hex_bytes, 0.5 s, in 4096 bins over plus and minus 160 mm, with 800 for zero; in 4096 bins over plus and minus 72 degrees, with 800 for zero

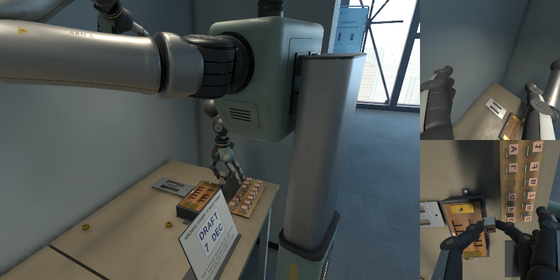R 41 518 870, 1 100 0, 89 -1 -46, 15, tips 0 -17 144, 23 86 141, 0 15 146, -23 86 141. L -274 -34 818, -14 43 89, 99 0 15, 126, tips 0 76 145, 23 -74 147, 0 -74 147, -23 -74 147. Base. Camera 1423, -1 37 93, 100 3 0

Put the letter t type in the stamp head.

3DC44E7F77FF8037F9FF18008008008007C78188008008008007C68187FF8037F9800800800000800800800800800800800800800800800800800800800
